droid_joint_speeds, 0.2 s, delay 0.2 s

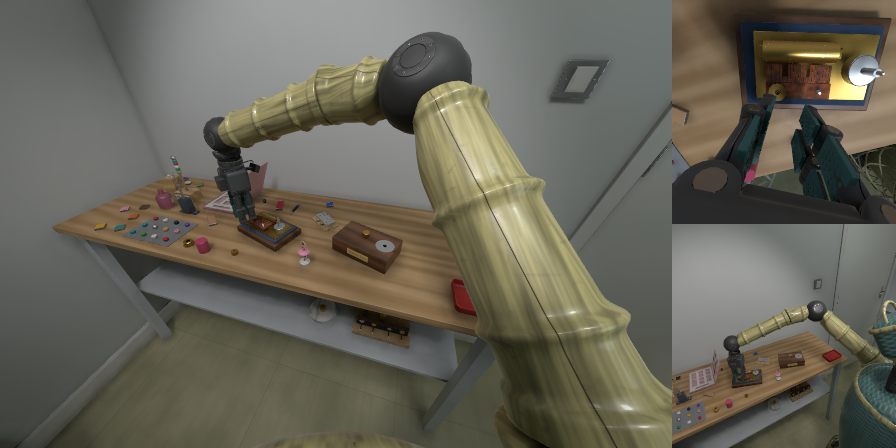R joints 128 -7 57 73 139 72 113, 739 265 97, 0 0 -100, -79 -61 0, 30. Torso joints 402. Head -2 35. Camera 138 -2 468, 82 -2 -57, -3 -100 0

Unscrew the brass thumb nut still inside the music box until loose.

[0.02, -0.03, -0.11, -0.09, 0.09, -0.02, 0.77, 0.73, 0.001, 0.00, 0.00]
